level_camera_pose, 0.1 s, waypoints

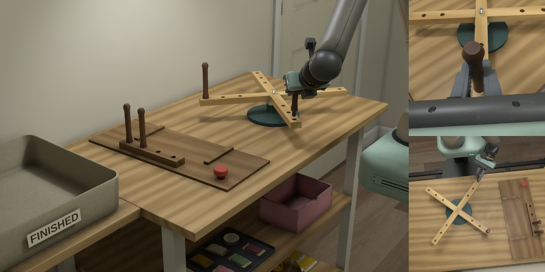R 244 521 1457, -18 57 80, 98 0 22, 15. Base. Camera 687, -1 41 91, 100 2 0
R561630614482557580598500522015 B500500500

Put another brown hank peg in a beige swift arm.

R561634614482557580597500523000
